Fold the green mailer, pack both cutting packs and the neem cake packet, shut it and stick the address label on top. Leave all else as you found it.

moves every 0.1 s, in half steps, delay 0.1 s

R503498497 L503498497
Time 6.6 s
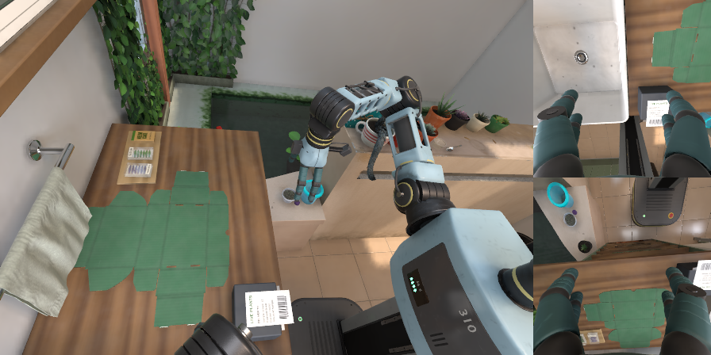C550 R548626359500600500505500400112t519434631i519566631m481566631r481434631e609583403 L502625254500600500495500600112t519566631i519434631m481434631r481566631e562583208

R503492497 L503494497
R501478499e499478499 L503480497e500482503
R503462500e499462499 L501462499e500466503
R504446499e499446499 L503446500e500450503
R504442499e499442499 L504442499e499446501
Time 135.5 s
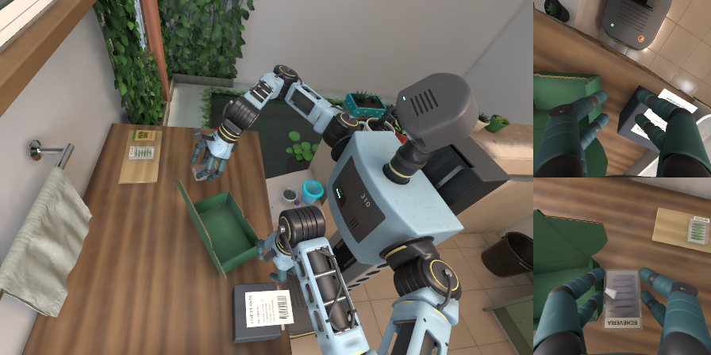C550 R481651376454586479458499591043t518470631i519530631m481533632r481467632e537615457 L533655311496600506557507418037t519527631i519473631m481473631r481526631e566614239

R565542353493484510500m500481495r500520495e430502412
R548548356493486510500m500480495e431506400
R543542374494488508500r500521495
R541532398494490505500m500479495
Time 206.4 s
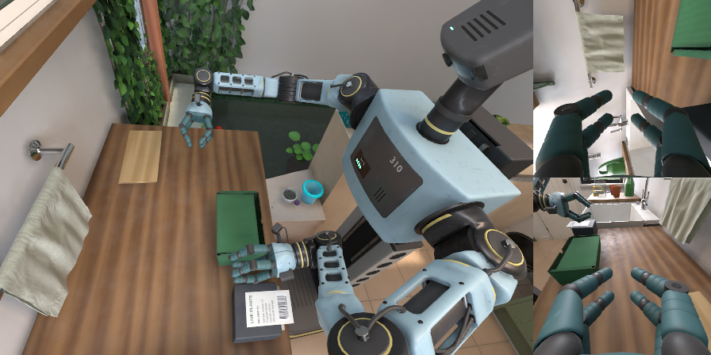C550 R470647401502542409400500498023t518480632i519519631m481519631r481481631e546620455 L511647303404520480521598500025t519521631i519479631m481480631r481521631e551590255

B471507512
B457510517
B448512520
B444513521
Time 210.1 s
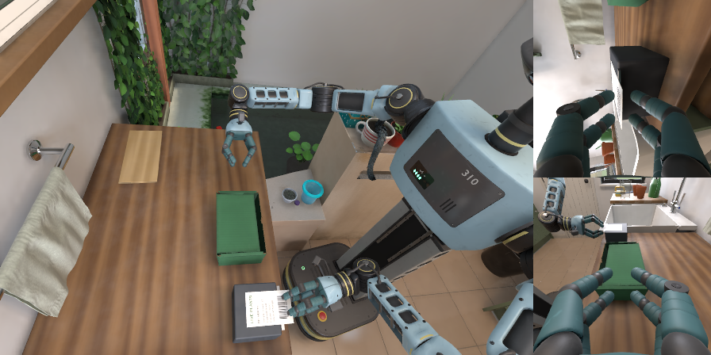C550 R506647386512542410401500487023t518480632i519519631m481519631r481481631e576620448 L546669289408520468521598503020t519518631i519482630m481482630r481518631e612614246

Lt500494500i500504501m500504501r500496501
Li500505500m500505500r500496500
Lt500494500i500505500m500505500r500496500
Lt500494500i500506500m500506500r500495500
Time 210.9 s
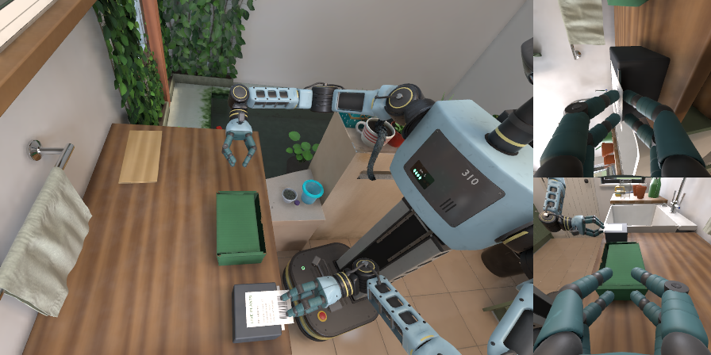C550 R506647387512542410401500487023t518480632i519519631m481519631r481481631e576620448 L546669289407520468521598503001t518507631i519489632m481490631r481510631e612614246

L501500499m500501499r500495500
Lt500497499i500505498m500504498r500498499
Lt500494497i500510496m500509496r500494497
Li500511496m500510496r500494496
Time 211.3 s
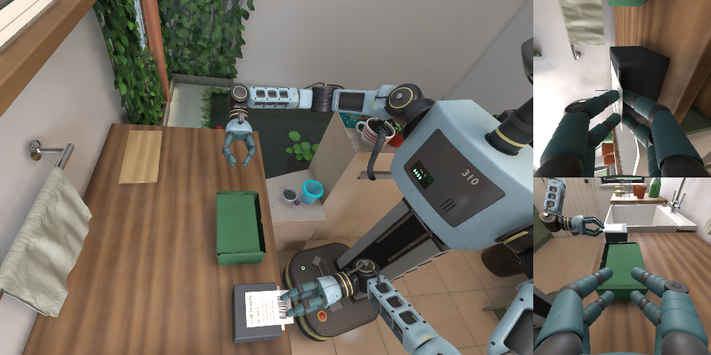C550 R506647387512542410401500487023t518480632i519519631m481519631r481481631e576620448 L546669289407520468521598502000t518504632i519489631m481491631r481506631e612614246

Li500510496
hold
hold
R505504482520500503500 L511476500r500495498
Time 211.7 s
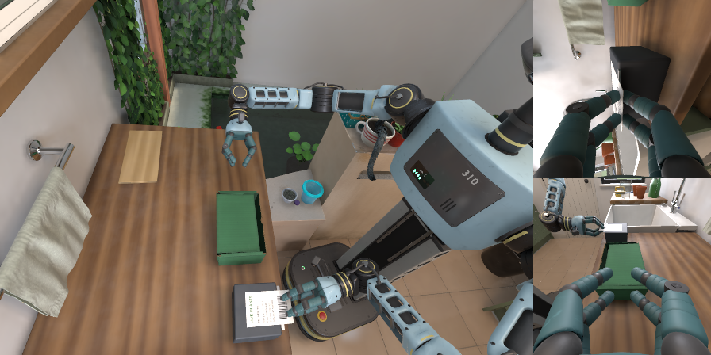C550 R506647386512542410401500487023t518480632i519519631m481519631r481481631e576620448 L546669289407520468521598502000t518504631i519491631m481492631r481506630e612614246

R505512462538500505500 L518452502e522492477
R507516446554500507500 L530432502i500508497e528488471
R509516439558500509500 L534424504500502500500m500507497e528480468
R507518438561500509500 L524432511499516499500e525464465
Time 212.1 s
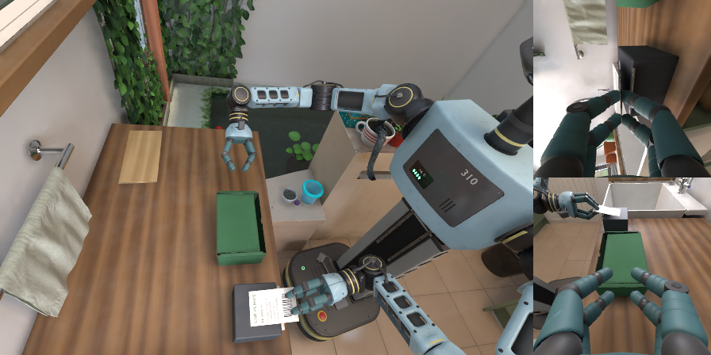C550 R506650381511559420401500487023t518480632i519519631m481519631r481481631e574618448 L548662290408521468521598503000t519504631i519491631m481493631r481506630e614613243

R505520438561500509500 L508446520496534496500e527448461
R505522438562502510500 L483462535492554491500e528440463
R505520441559502510500 L465474550490566490500e537448460
R504512458544502508500 L449482562489574488500e525448471
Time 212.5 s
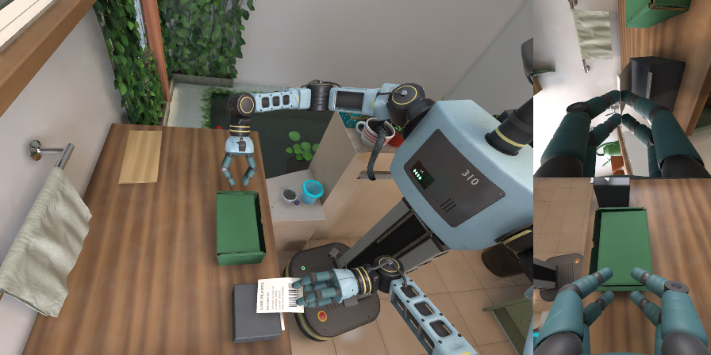C550 R507654372508582444401501487023t518480632i519519631m481519631r481481631e569615443 L548654294404523485524597496000t519504631i519491631m481493631r481506630e618606238

L441490569490578487500e509446483
R503500492 L434494573489580486500
L428496576489580486500
L426498576489580486500
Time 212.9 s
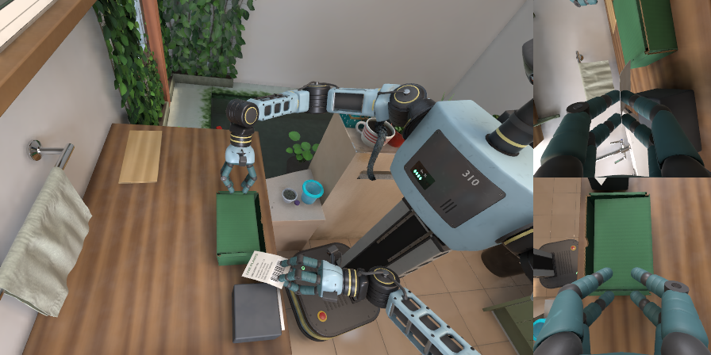C550 R507655368506590456401500488023t518480632i519519631m481519631r481481631e565614438 L539652305407530523526595480000t519504631i519491631m481493631r481506630e620598235

L426498576489580486500
L426496576489580486500
L424496577488580484500
L423496578488580484500
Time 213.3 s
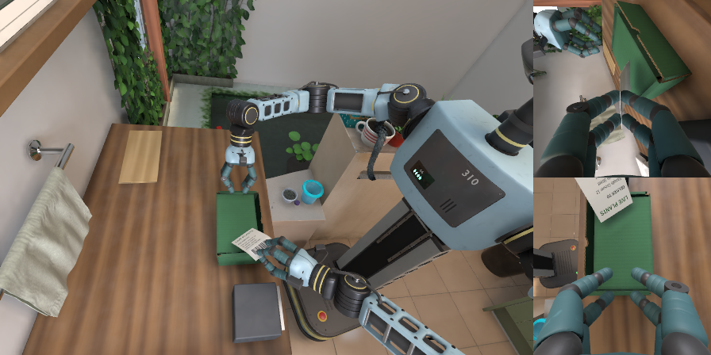C550 R507655368506590457401500488023t518480632i519519631m481519631r481481631e565614438 L527652319427538557520591465000t519504631i519491631m481493631r481506630e614594238

L423496578488576484500e425568590
L427494577490566487500e420560608
L436492569493554490500
L459494550496534493500
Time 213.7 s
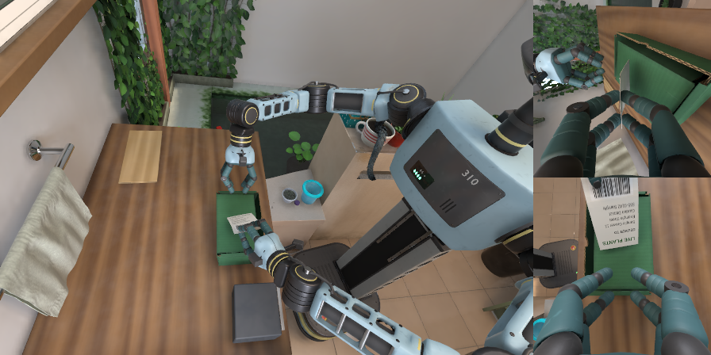C550 R507655368506590457401500488023t518480632i519519631m481519631r481481631e565614438 L515652332458547578510587452000t519504631i519491631m481493631r481506630e603602250

L481494529499518496500
hold
hold
R503498497
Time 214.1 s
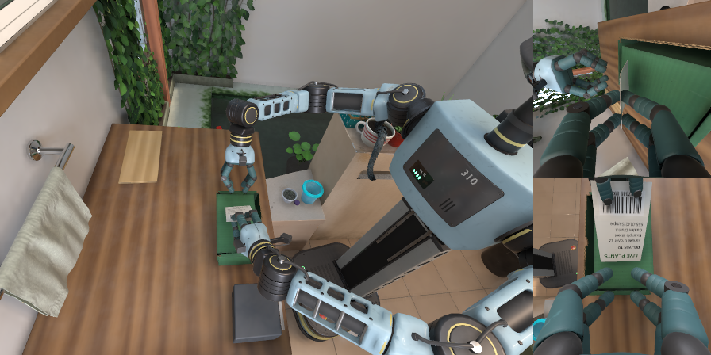C550 R507655368506590456401500488023t518480632i519519631m481519631r481481631e565614439 L511651337468549581507587450000t519504631i519491631m481493631r481506630e597604261

hold
hold
hold
L504516499
R503498494 L506534497
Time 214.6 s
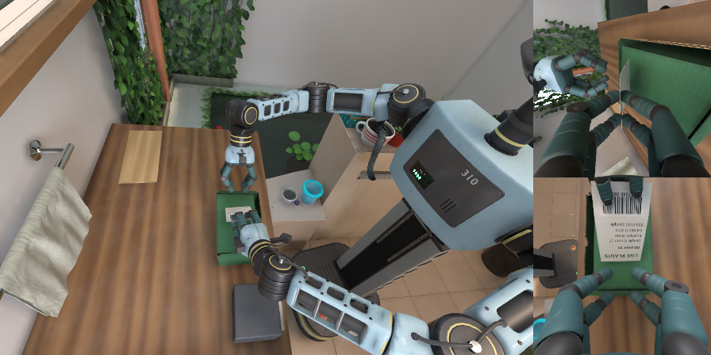C550 R507655368506590456401500488023t518480632i519519631m481519631r481481631e565614438 L511651337468549581507587450000t519504631i519491631m481493631r481506630e597604261

R506504475 L504550496
R509508451500498500500 L504554496500498500500
R512514431 L503546497
R512516423 L503534497
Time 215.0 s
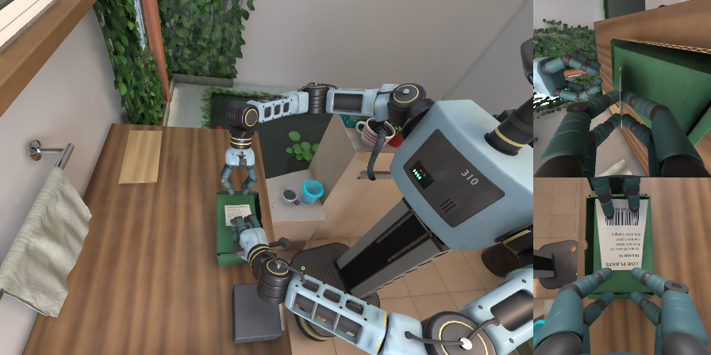C550 R507656365506590456401500487023t518480632i519519631m481519631r481481631e564615437 L511658337468549581507587451000t519504631i519491631m481493631r481506630e597608263

R512528425 L504520499
R512538437
R510540458
R506536478
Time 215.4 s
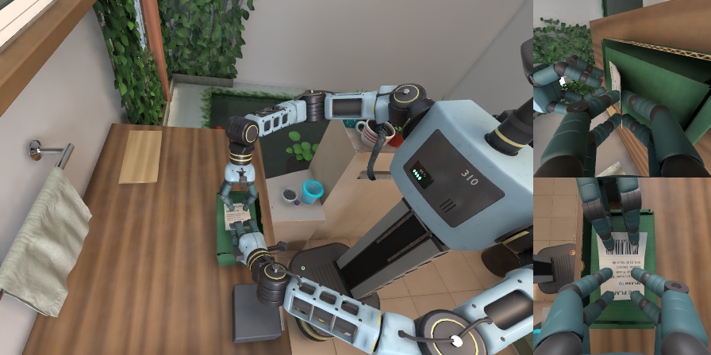C550 R509660354506590457401501487023t518480632i519519631m481519631r481481631e562618429 L511662336468549581507587451000t519504631i519491631m481493631r481506630e597611265

R505528490
R503520497
R504514499
hold
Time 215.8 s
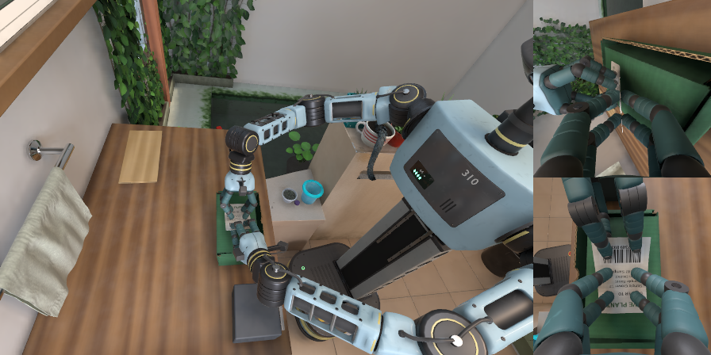C550 R509664351506590456401500487023t518480632i519519631m481519630r481481631e562619427 L512662337468549581507587450000t519504631i519491631m481493631r481506630e597611265

Rm500500501
hold
hold
Rm500500502 L500492503t500497499i500504498m500504498r500498499
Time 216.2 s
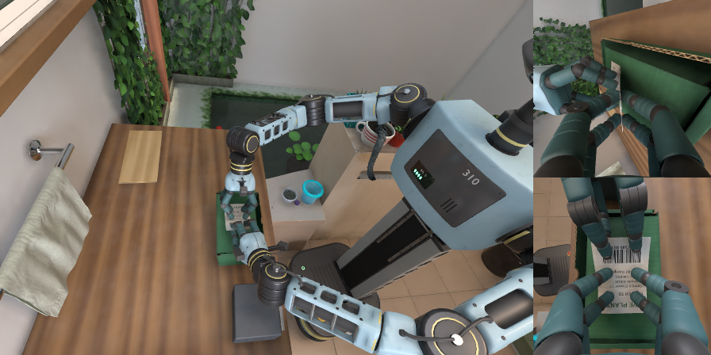C550 R509664351505590457401499487023t518480632i519519631m481519630r481481631e562619427 L512662337467549581507587450000t519504631i519491631m481493631r481506630e597611265

Rr500500501 L500486506t500501500i500501500m500500499r500499500
Lt500502500i500498500m500498500r500502500
Lt500504500i500496500m500496500r500505500
Lt500513500i500489500m500490500r500512500
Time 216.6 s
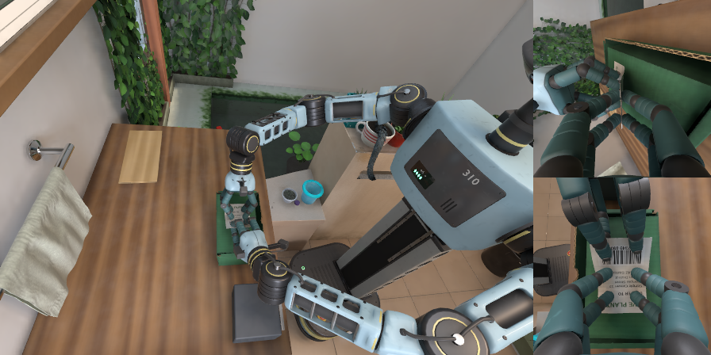C550 R509664351505590457401499487023t518480632i519519631m481519631r481480631e562619427 L512661337467549581507587450000t519506631i519491631m481492631r481507630e597610265

Lt500522499i500484500m500484500r500523500
Lt500523498i500488500r500524500
Lt500518498r500521499
Rm500501502 Lt500510498r500514499
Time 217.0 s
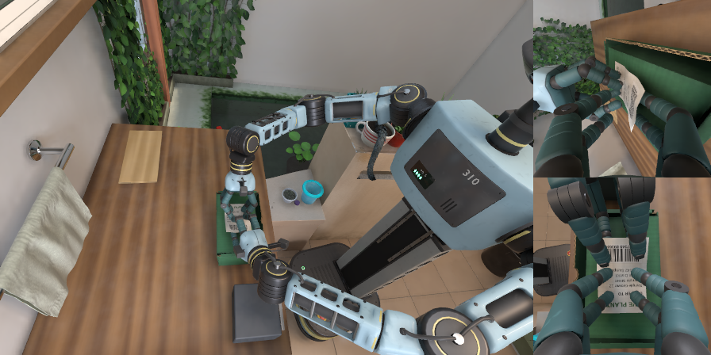C550 R509664351505590457401499487023t518480632i519519631m481519631r481480631e562619427 L512661338467549581507587451035t518528631i519477631m481478631r481527630e597610265

Rr500501500 Lt500505499i500502499m500502499r500506500
R503514500 Lt500499501i500505499m500505499r500494500
Lt500497501r500491500
L502500487r500491501
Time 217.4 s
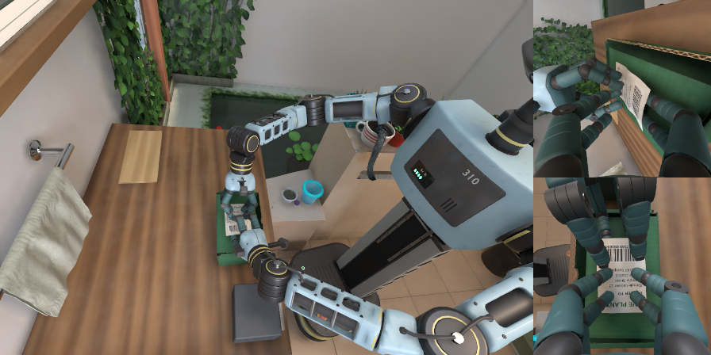C550 R509664351505590456401499487023t518480632i519519631m481519631r481480631e562619427 L512661338468549581507587451036t518531630i519479631m481479630r481532630e597610265

L502498482t500497501r500495501
L504496475
L505496470t500498500i500501500m500502500r500499500
Rm500502501r500502500 L505496465t500497499i500502500m500503500r500498499
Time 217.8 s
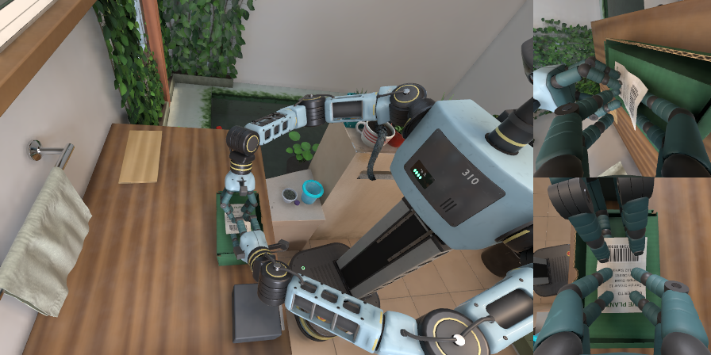C550 R509664351505590456401499487023t518480632i519519631m481518631r481480631e562619427 L512661337468549581507587451031t518527631i519481630m481481630r481526631e597610264

Rm500503501 L505494465i500503500r500497499
Rm500505502r500501500 L504496472t500498500i500502500
Rr500499500 Li500493501m500493501r500500501
R503512503500500497500m500506502r500499500 Lr500501501
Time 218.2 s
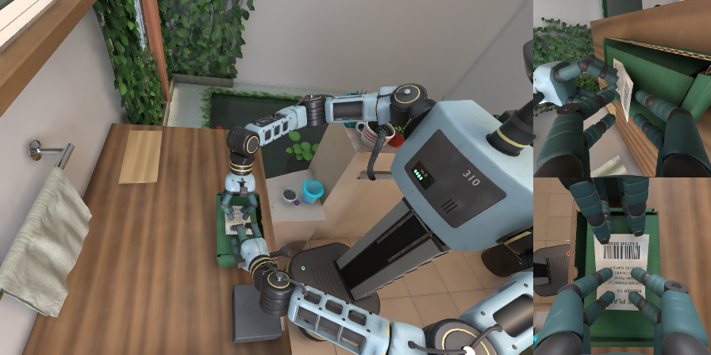C550 R509664351505590457401499486023t518480632i519519631m481517630r481482631e562620427 L512660331467549581507587451026t518525631i519483630m481483630r481524631e598610261

hold
Rm500507503 Li500497500
Rr500499500
Rm500508503
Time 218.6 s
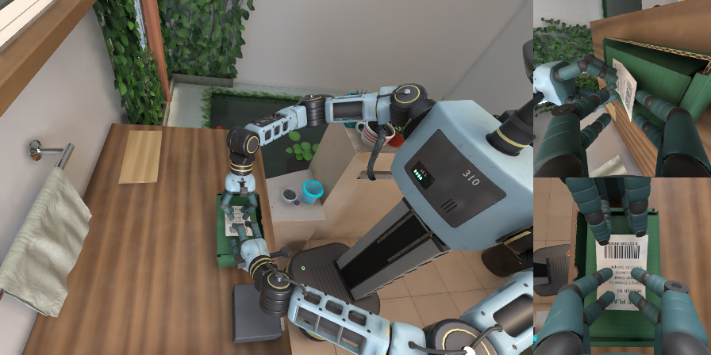C550 R509664351505590457401499486023t518480632i519519631m481517630r481481631e562620427 L512660331468549581507587451033t518525631i519476631m481476631r481525632e598610261

hold
Rm500509503 L500500503
L498500504
hold
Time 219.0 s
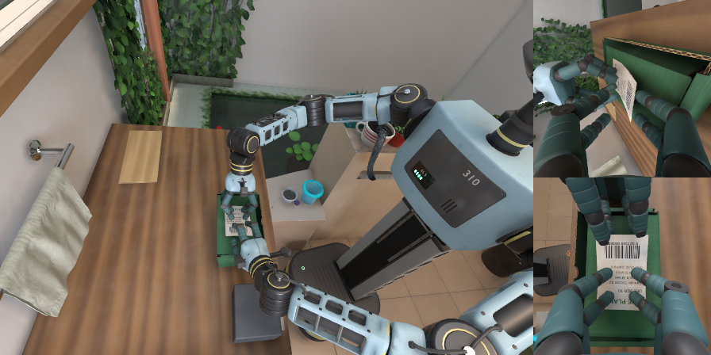C550 R509664351505590457401499486023t518480632i519519631m481517630r481481631e562620427 L512660332468549581507587451033t518525631i519476631m481476631r481525632e598610261

Rm500510503
hold
Rm500511503
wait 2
R506512503 L510492463i500499500m500499500
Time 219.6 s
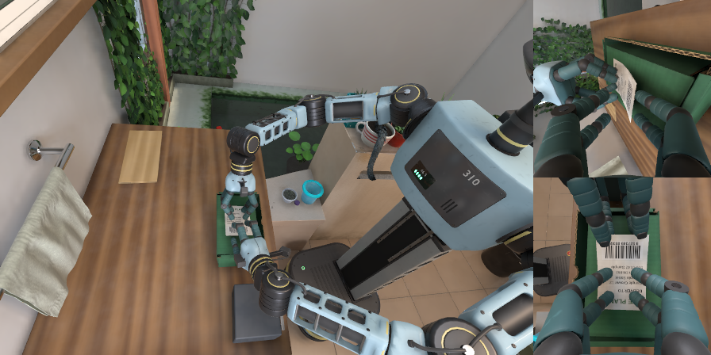C550 R509664351505590457401499486023t518480632i519519631m481518630r481481631e562620427 L512660332468549581507587451033t518525631i519476631m481476631r481525632e598610262

R510512505m500512504 L519482427t500502500i500498500m500498500r500501499
R513512505 L533468401
R511510503 L547456395t500503500i500497500m500497500r500503500
R507494499509500497500 L555450398r500502500
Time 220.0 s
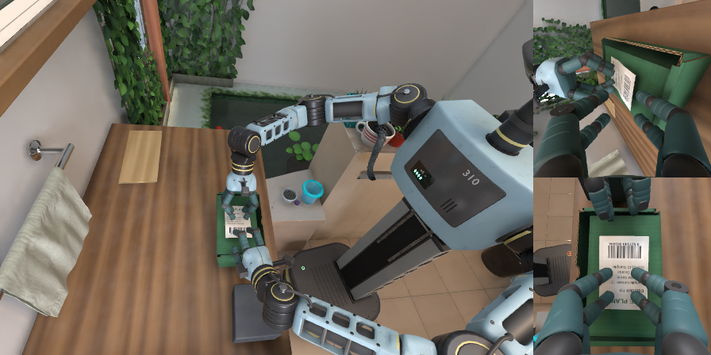C550 R510664351505590456401499486023t518480632i519519631m481521631r481481631e562620428 L514658324467549581507587450035t518526631i519475631m481475631r481525631e602608255

R504480493516502499500m500507502 L557448403m500498500r500502500
R502476484528504501500 L550456419
R502478482538504503500m500499500 L540464438
R503488486547504506500m500493498 L528478463
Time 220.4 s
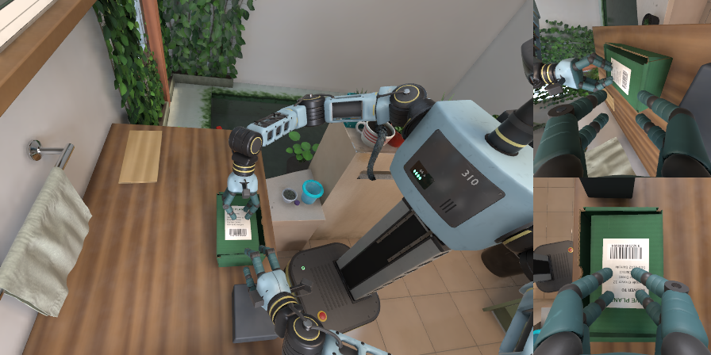C550 R511663350505593463401500487023t518480632i519519631m481528634r481481631e561618426 L522651308467549581507586450039t518528631i519472631m481473631r481527631e611603242

R503500494548502507500m500492497 L516488482
R500514503548502507500
R500526508542502507500
R500530508530500505500
